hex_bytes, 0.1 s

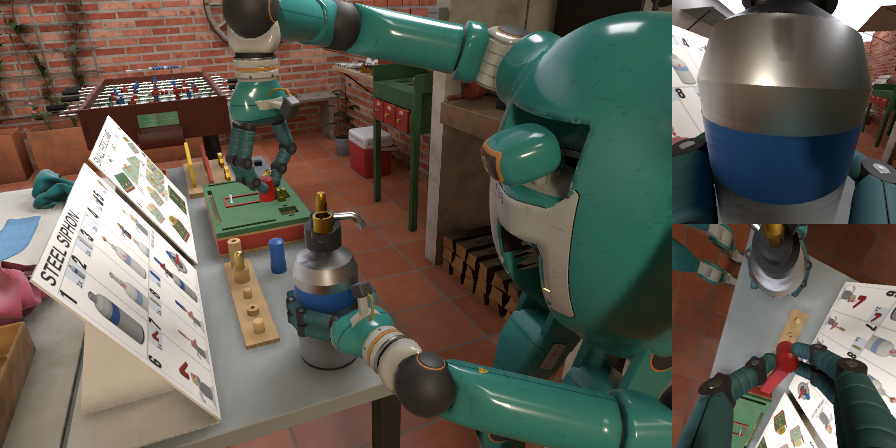R -116 235 659, -2 100 -1, -69 -2 -72, 15, tips 0 -15 145, 12 16 146, -12 17 146. L -42 405 601, -55 0 83, 83 0 55, 74, tips 0 46 145, 12 -45 146, -12 -45 146. Base. Camera 501, -2 43 90, 100 4 0

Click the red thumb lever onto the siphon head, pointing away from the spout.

8A58267337F47FD5A9FF4800800800800800800800800800800800800800800800894800800800800800800800800800800800800
